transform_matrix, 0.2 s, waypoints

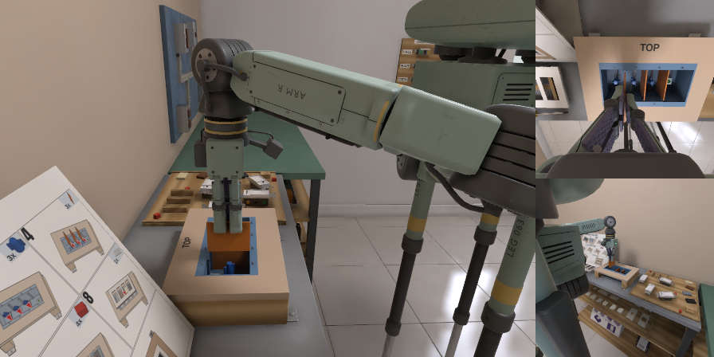R 642 60 133, 0 0 -100, -18 -98 0, 1. Base. Camera 700 553 405, -23 -90 -37, -97 23 2
matrix: 0.984 -0.177 0.001 0.642 -0.177 -0.984 0.001 0.060 0.001 -0.001 -1.000 0.133; gripper: 0.001
base: 0.000 0.000 0.000

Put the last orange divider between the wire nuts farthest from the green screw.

matrix: 0.984 -0.177 0.002 0.642 -0.177 -0.984 0.001 0.060 0.002 -0.001 -1.000 0.131; gripper: 0.000
